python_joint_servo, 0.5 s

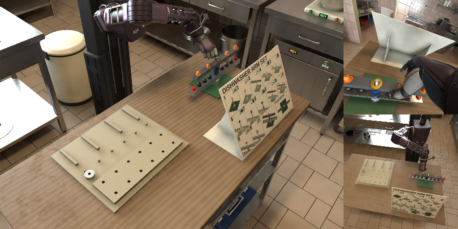R joints 120 24 -118 113 66 -67 133, 527 -11 185, 17 33 -93, 87 -49 -2, 36, tips 13 5 105, 12 72 105, 5 37 62, -8 33 56, -18 33 50. Torso joints 674. Base. Camera 957 -1120 913, -36 64 -68, 86 51 1
arm.servo_j([2.100, 0.419, -2.066, 1.980, 1.152, -1.168, 2.330])
arm.gripper.move(0.036)
arm.move_thumb(0.013, 0.005, 0.105)
arm.move_index(0.012, 0.072, 0.105)
arm.move_middle(0.005, 0.037, 0.062)
arm.move_ring(-0.008, 0.033, 0.056)
arm.move_little(-0.018, 0.033, 0.050)
torso.move(0.674)
base.move(0.000, 0.000, 0.000)

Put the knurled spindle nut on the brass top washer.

arm.servo_j([2.203, 0.761, -2.204, 2.169, 1.118, -1.185, 2.189])
arm.gripper.move(0.032)
arm.move_thumb(0.013, 0.008, 0.105)
arm.move_index(0.013, 0.070, 0.105)
arm.move_ring(-0.008, 0.034, 0.055)
